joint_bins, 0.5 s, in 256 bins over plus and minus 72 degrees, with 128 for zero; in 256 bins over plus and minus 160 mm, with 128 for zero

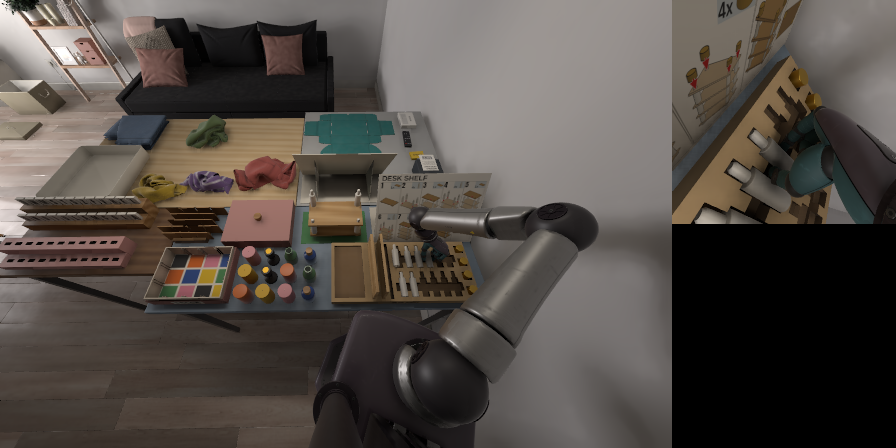R joints 23 75 43 95 91 -77 -53, 485 -26 37, -34 -3 -94, 38 -92 -11, 13, tips 15 27 124, 15 65 125, 7 45 62, -10 43 56, -22 42 51. Torso joints 796. Camera 7 180 868, 49 20 -84, 38 -92 0

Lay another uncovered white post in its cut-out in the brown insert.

129 124 130 130 131 127 127 39 128 128 128 128 128 128 128 128 128 128 128 128 128 128 128 128
